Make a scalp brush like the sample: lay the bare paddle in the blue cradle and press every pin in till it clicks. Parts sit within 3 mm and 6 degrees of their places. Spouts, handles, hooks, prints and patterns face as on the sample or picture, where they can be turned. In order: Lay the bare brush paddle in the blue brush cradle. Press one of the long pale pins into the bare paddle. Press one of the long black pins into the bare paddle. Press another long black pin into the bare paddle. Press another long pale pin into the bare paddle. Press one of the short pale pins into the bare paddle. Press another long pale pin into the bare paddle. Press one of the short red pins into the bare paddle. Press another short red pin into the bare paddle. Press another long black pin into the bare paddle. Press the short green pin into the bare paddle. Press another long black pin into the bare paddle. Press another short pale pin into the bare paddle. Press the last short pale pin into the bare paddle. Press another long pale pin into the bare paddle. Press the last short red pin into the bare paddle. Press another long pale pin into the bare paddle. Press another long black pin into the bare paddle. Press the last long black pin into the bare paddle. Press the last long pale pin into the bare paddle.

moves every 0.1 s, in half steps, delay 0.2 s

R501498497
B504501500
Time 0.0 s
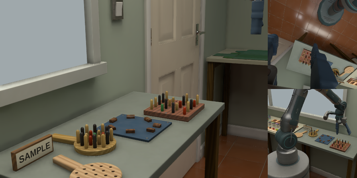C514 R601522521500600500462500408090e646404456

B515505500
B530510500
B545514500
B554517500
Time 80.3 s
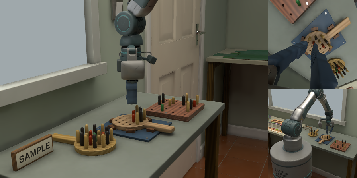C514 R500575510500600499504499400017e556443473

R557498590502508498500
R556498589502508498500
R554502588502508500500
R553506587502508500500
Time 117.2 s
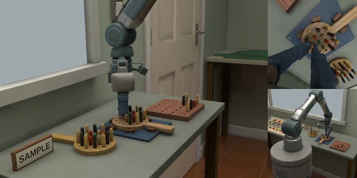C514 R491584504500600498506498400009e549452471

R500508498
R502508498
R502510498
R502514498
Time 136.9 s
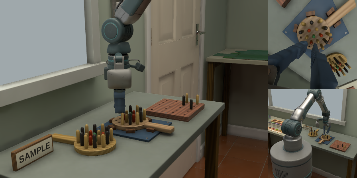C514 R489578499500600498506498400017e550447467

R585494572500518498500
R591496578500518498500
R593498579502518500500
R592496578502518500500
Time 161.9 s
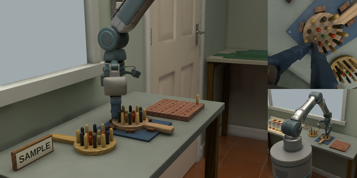C514 R485587504500600499506499400009e546457470

R502494498
R502474498
R502454496
R504440498
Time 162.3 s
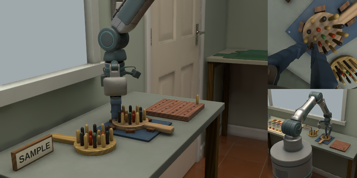C514 R485587504500600499506499400017e546456470

R514444503
R539462521500504500500
R568480536500506500500
R589494549500508500500
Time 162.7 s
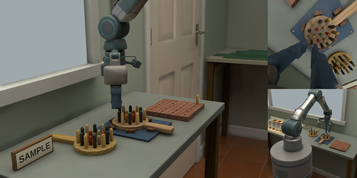C514 R487576504500600500506500400017e550448469

R596496552500508500500
R596498553500508500500
R595498551500506498500
R596498552500508498500
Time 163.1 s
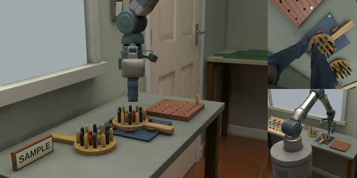C514 R504575514499600499500499400017e559441476

R596498551502508498500
R597498552502508500500
R596498550500508500500
R597496551500508498500
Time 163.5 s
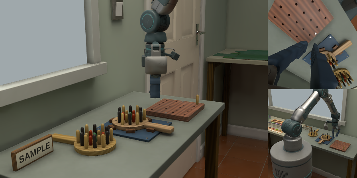C514 R525575526499600500495500400017e569437483

R595496552502508498500
R594502549502508498500
R591506548
R577512540500506500500
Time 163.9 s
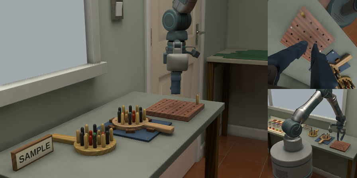C514 R542575535499600500490500401017e579435490

R558516530
R532512514
R511504505502502498500
R500496498
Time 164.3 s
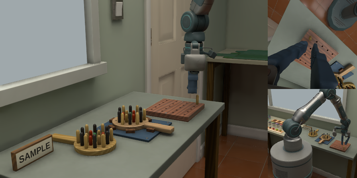C514 R557579543499600499486499401017e585437496

hold
hold
R502514498
R500532498
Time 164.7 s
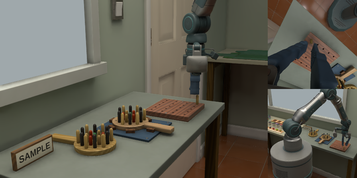C514 R557579543500600500486500401017e585436495

R500544498
R500540498
R502526500
R504512501
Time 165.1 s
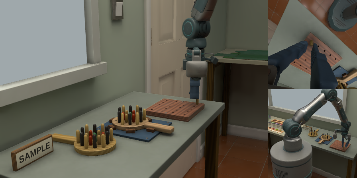C514 R556585543500600500486500401017e583442498

hold
R502498498
hold
R500496498500500500484
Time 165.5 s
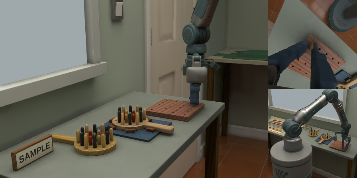C514 R557588544500600500486500401017e583443499

hold
hold
hold
hold
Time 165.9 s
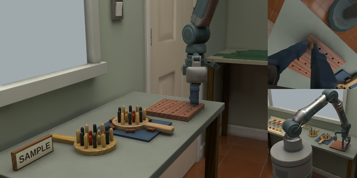C514 R557588544500600500486500401009e583443499

hold
R501482496
R501452496
R499428496
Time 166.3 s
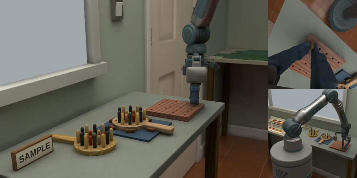C514 R557586544500600500486500401009e583443499

R495424493500498500500
R473440482
R443460465500496500500
R416478449500494500500
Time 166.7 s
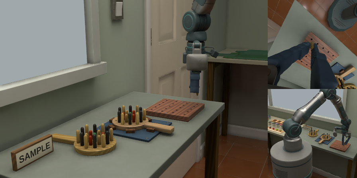C514 R553573542500600500486500401009e585434493

R403490438500492500500
R400494435500492500500
R399498434500492502500
R398498434498492502500
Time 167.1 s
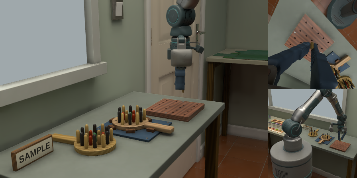C514 R534571530501600500492500400009e575433485

R399498435498492502500
R398496436498492502500
R399496434500492502500
R398496433500492502500
